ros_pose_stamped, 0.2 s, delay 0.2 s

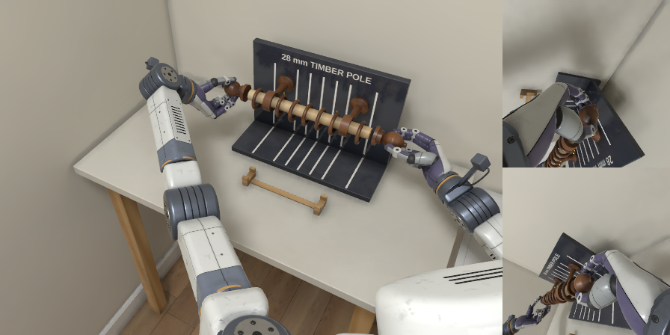R 679 127 179, 14 99 3, 99 -14 -6, 35, tips 15 22 124, 23 71 125, 6 72 125, -10 43 56, -22 42 50. L 731 551 182, 82 -57 -1, -3 -7 100, 34, tips 15 -22 124, 24 -72 125, 7 -72 125, -10 -43 56, -22 -42 51. Base. Camera -138 130 866, 65 28 -71, 38 -93 -2
right_pose: {position: {x: 0.6785, y: 0.1274, z: 0.1792}, orientation: {x: -0.540, y: -0.440, z: -0.526, w: 0.488}}
right_gripper: {position: 0.0347}
right_thumb: {thumb_x: 0.0150, thumb_y: 0.0217, thumb_z: 0.1242}
right_index: {index_x: 0.0235, index_y: 0.0713, index_z: 0.1250}
right_middle: {middle_x: 0.0060, middle_y: 0.0715, middle_z: 0.1248}
right_ring: {ring_x: -0.0101, ring_y: 0.0433, ring_z: 0.0557}
right_little: {little_x: -0.0218, little_y: 0.0418, little_z: 0.0505}
left_pose: {position: {x: 0.7306, y: 0.5507, z: 0.1817}, orientation: {x: 0.641, y: 0.307, z: 0.349, w: 0.610}}
left_gripper: {position: 0.0345}
left_thumb: {thumb_x: 0.0154, thumb_y: -0.0224, thumb_z: 0.1244}
left_index: {index_x: 0.0240, index_y: -0.0716, index_z: 0.1251}
left_middle: {middle_x: 0.0068, middle_y: -0.0722, middle_z: 0.1252}
left_ring: {ring_x: -0.0101, ring_y: -0.0432, ring_z: 0.0559}
left_little: {little_x: -0.0218, little_y: -0.0415, little_z: 0.0511}
base: {forward: 0.0000, left: 0.0000, turn_left: 0.000}

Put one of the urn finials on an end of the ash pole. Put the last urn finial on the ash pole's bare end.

right_pose: {position: {x: 0.6780, y: 0.1282, z: 0.1793}, orientation: {x: -0.684, y: -0.170, z: -0.280, w: 0.652}}
right_gripper: {position: 0.0199}
right_thumb: {thumb_x: 0.0178, thumb_y: 0.0458, thumb_z: 0.1181}
right_index: {index_x: 0.0218, index_y: 0.0586, index_z: 0.1220}
right_middle: {middle_x: 0.0059, middle_y: 0.0608, middle_z: 0.1218}
right_ring: {ring_x: -0.0101, ring_y: 0.0430, ring_z: 0.0557}
right_little: {little_x: -0.0213, little_y: 0.0414, little_z: 0.0511}
left_pose: {position: {x: 0.7309, y: 0.5491, z: 0.1786}, orientation: {x: 0.521, y: 0.168, z: 0.479, w: 0.686}}
left_gripper: {position: 0.0195}
left_thumb: {thumb_x: 0.0171, thumb_y: -0.0394, thumb_z: 0.1204}
left_index: {index_x: 0.0225, index_y: -0.0634, index_z: 0.1233}
left_middle: {middle_x: 0.0065, middle_y: -0.0631, middle_z: 0.1228}
left_ring: {ring_x: -0.0100, ring_y: -0.0428, ring_z: 0.0558}
left_little: {little_x: -0.0214, little_y: -0.0415, little_z: 0.0511}
